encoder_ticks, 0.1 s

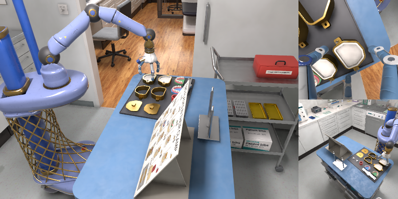R joints -16 49 -22 75 19 60 -103, 623 24 56, -1 -1 -100, -7 100 -1, 111, tips 0 -64 147, 55 32 147, -55 32 147. Torso joints 570. Base. Camera 443 -1281 779, 10 81 -57, 99 -15 -4
1867,2611,1793,2900,2265,2727,878,111,0,-64,147,55,32,147,-55,32,147,570,0,0,2048

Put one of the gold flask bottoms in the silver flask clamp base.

1860,2632,1784,2910,2285,2699,865,111,0,-63,147,55,31,146,-55,31,146,571,0,0,2048
